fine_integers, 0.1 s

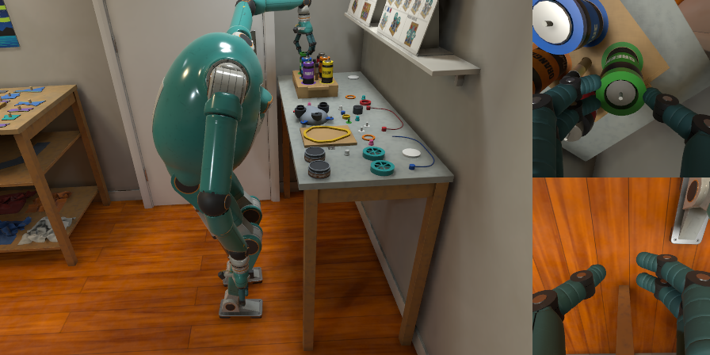R 41 -310 314, -1 -1 -100, -1 100 -1, 30, tips 0 -24 145, 12 23 147, -12 23 147. L 388 653 989, 3 0 -100, -70 71 -2, 40, tips 0 30 145, 12 -27 146, -12 -27 146. Base. Camera 140 -1322 1435, 1 86 -51, 100 -4 -4
4142,-31020,31359,97,-31318,150,2951,0,-2399,14549,1152,2263,14660,-1152,2263,14660,38833,65334,98870,-11853,28838,-154,3977,0,2983,14465,1152,-2659,14618,-1151,-2748,14627,0,0,0

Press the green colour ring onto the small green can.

4140,-31024,31359,97,-31317,150,2919,0,-2372,14567,1151,2261,14708,-1152,2262,14708,38833,65334,98170,-11851,28842,-151,2515,0,-88,13270,1151,-263,13817,-1152,-371,13850,-6,-21,-2
